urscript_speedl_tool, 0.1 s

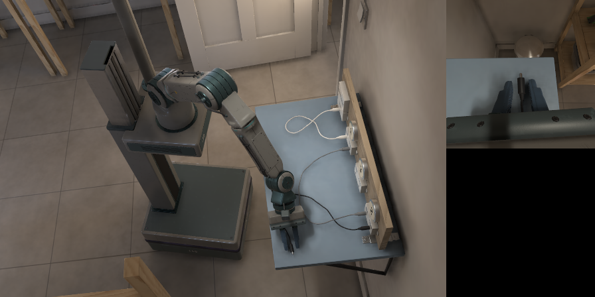R 14 1486 594, 9 75 -65, -99 0 -14, 25. Camera 1503, -12 83 55, 99 14 0

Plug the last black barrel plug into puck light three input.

speedl(in_tool([0.000, 0.000, 0.000, 0.00, 0.00, 0.00]), a=5)
rq_move(197)
